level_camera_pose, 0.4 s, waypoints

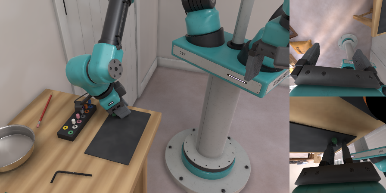R -71 515 596, 47 87 17, -31 -2 95, 24. L 236 245 351, 0 100 0, -67 0 74, 94. Camera 538, 0 61 79, 100 0 0
R482629399547587517469498595024 L559561338500600500433500574094

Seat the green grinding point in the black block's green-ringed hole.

R483629399547587517469498595002
